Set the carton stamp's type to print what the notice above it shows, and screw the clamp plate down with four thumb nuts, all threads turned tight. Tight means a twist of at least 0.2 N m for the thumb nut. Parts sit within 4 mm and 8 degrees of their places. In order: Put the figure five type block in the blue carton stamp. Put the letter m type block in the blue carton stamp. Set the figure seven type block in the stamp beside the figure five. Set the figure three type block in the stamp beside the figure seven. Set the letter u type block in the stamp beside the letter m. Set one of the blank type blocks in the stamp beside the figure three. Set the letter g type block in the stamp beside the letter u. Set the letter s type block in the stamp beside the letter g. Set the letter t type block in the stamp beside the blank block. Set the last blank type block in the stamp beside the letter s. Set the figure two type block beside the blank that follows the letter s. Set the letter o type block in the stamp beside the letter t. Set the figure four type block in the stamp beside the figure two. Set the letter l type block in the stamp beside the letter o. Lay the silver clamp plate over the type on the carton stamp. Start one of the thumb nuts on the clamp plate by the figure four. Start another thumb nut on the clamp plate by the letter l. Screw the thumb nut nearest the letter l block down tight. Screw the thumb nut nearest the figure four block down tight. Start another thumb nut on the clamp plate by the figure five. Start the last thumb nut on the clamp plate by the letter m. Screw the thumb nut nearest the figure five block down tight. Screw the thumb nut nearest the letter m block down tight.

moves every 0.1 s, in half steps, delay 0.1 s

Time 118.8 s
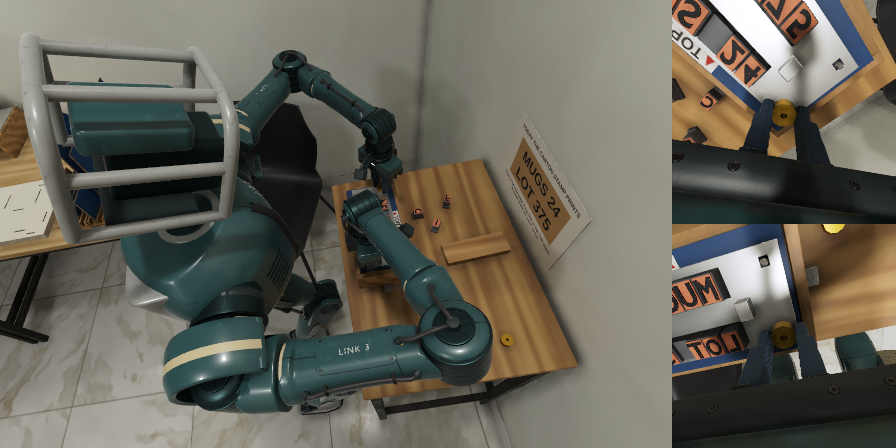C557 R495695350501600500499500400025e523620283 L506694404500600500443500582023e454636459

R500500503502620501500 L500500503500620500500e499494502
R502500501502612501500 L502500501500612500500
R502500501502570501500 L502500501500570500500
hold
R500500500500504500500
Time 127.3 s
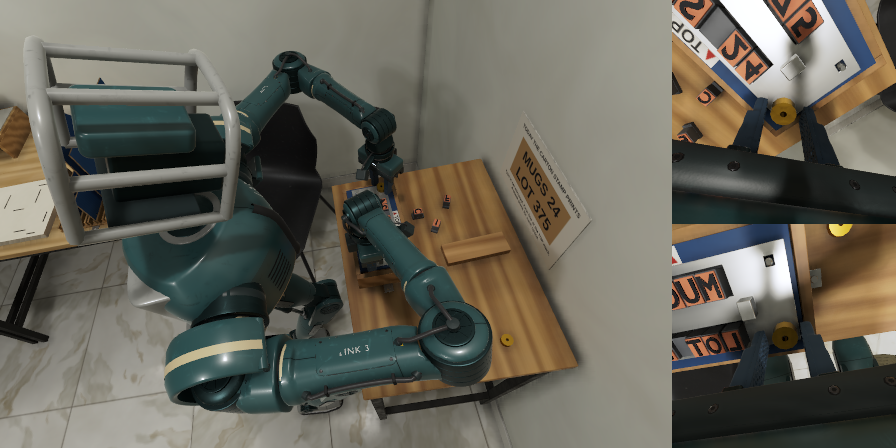C557 R496695351500600501526501403036e523621283 L506694404500600500423500564036e454637459

R500500500500382497500 L500500500502380501500
R500500500500382497500 L501500498500382500500
R500500500500380500500 L500500500500380500500
R500500500500382500500e499496502 L500500500500380500500
R500500500498382499500 L500500500501382498500
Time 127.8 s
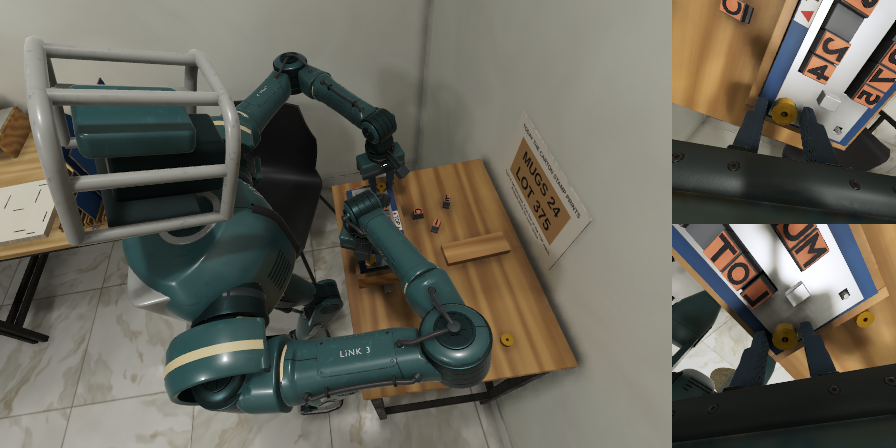C557 R496695351500600501598500481036e524622283 L506694404500600500409500458036e454637459

R500500500498380499500 L500500500501382498500e499496502
R500500500500380500500 L500500500500382500500
R500500500500380500500 L500500500500380500500
R500500500501380498500 L500500500500380500500
R500500500501382498500 L500500500500380500500
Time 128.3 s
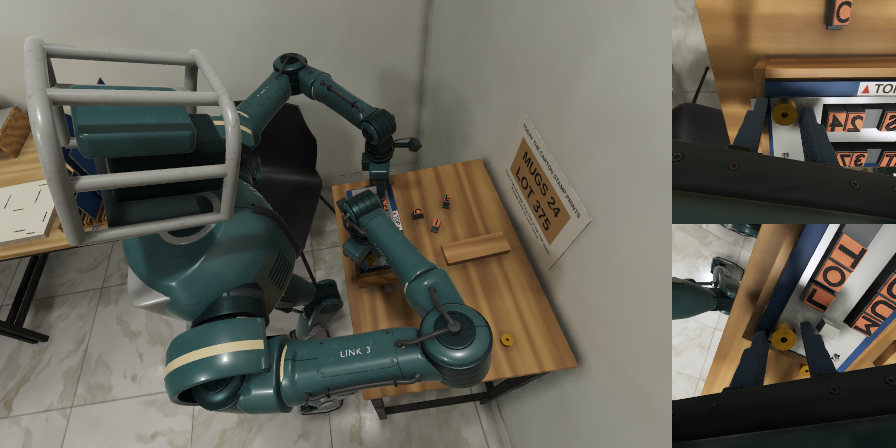C557 R496695351500600501559500581036e524622283 L506694404500600500499500400036e454638459

R500500500498382499500 L500502500500382500500e500502500
R500500500498382499500 L500500500500382500500
R500500500500380500500e499494502 L500498500500380500500
R501500498500380500500 L500500500500380500500
R500500500500380497500 L500500500500382500500e501500498
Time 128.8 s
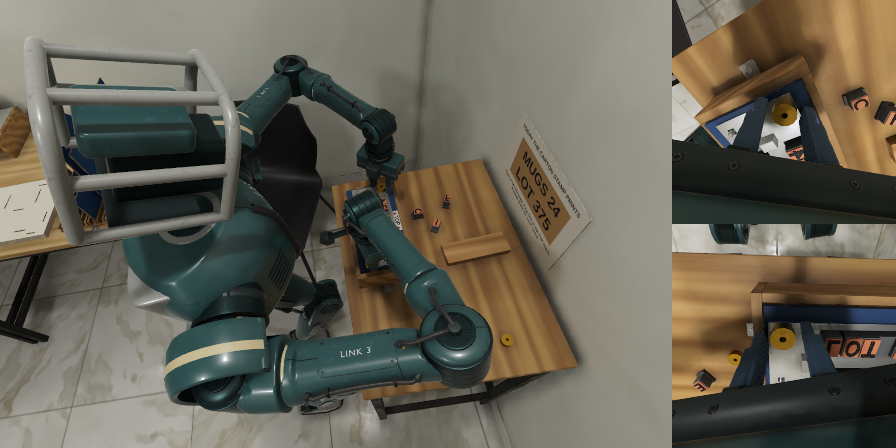C557 R496695351500600501453499588036e524623283 L506694404500600500590500456036e454639459

R500502500500382497500 L500502500500382500500
R500500500498388499500 L500500500500388500500
R500500500500430500500 L500500500500430500500
R500500500500476500500 L500500500500476500500
hold
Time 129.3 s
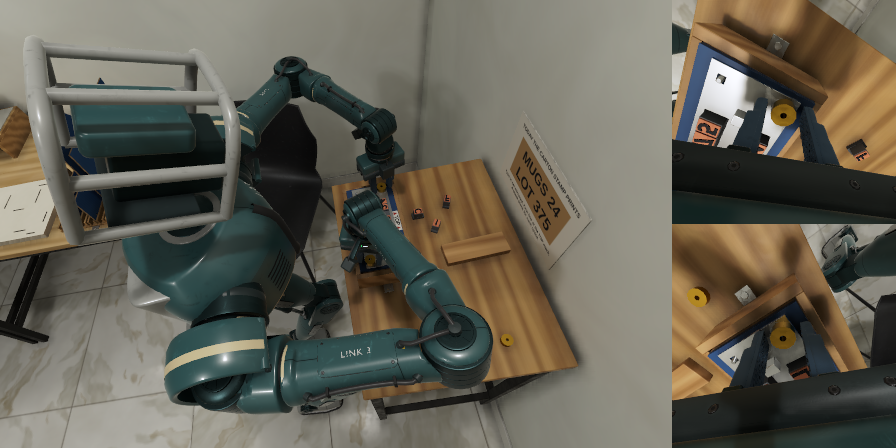C557 R496695351500600501402500521036e524623283 L506694404500600499592501539036e454640459

hold
R500500500500500500481 L500500500500500500480
hold
hold
hold
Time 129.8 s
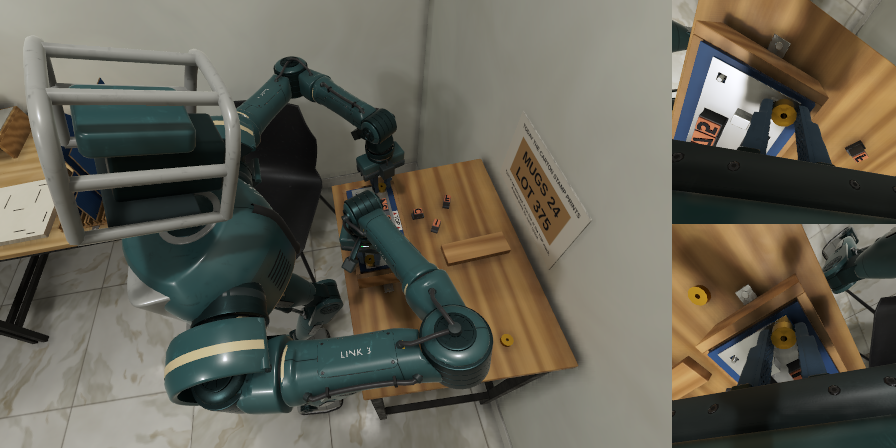C557 R496695351500600501402500520025e524623283 L506694404499600499592501540025e454640459

R499500502500508500500 L500500500500508500500
R499500502500550500500 L500500500500550500500
R499500502502596501490 L500500500500594500500e503492500
R499500502502616501500 L500500500500616500500
R499500502500620503500e500496500 L500500500500620500500
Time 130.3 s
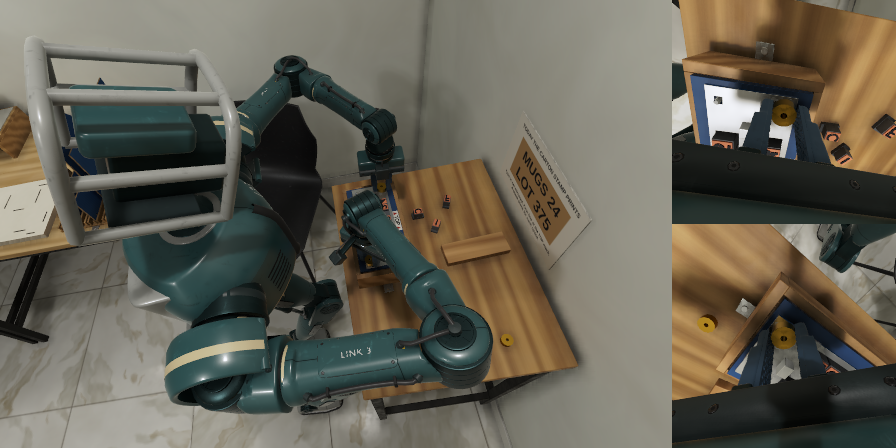C557 R496695350501600500422500563024e524623283 L506694404499600500600501493024e454639459

R499500502500620503500 L500500500500618500500
R499500502502620501500 L500500500500620500500
R499500502502620501500 L500500500500620500500
R499500502502620501500 L499500502499618502500e498492503
R499500502503620500500 L499500502499618502500
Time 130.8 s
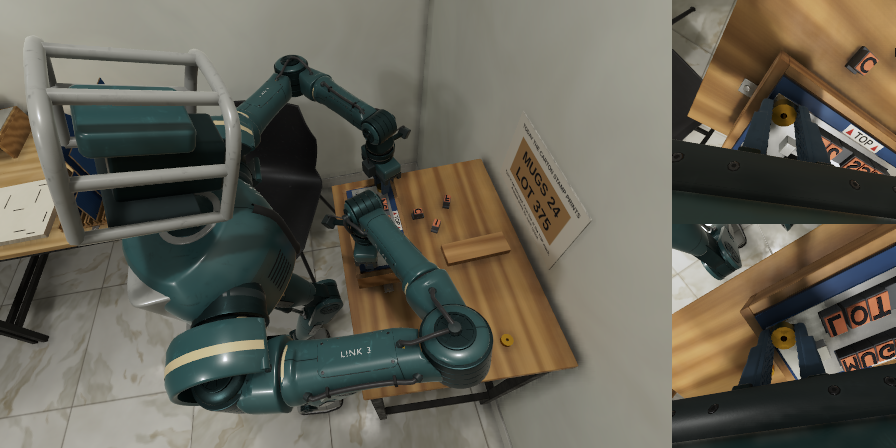C557 R496695350500600500524500597024e524623283 L506695404500600501537501407024e455639459

R499500502503618500500e499496502 L499500502500620500500
R499500502502618501500 L499500502500620500500
R499500502502620501500 L499500502500620500500
R499500502502620501500e499498502 L499500502500620500500
R499500502502620501500 L499500502499620502500
